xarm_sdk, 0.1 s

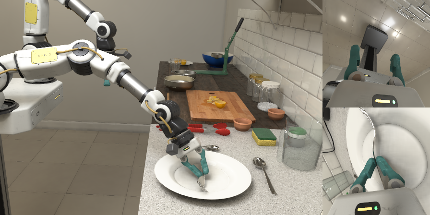R 692 -314 28, 55 -36 -75, -81 0 -59, 2. L 351 111 172, 0 0 -100, 17 -98 0, 72. Camera 576 -1096 470, -1 95 -31, 100 2 4
right.set_servo_cartesian([692.2, -313.5, 27.8, -141.8, -17.1, -103.0])
right.set_gripper_position(18)
left.set_servo_cartesian([351.2, 110.9, 172.1, 179.9, -0.2, 10.0])
left.set_gripper_position(850)

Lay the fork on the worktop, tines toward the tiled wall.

right.set_servo_cartesian([690.0, -312.7, 34.5, -142.1, -16.9, -103.0])
right.set_gripper_position(0)
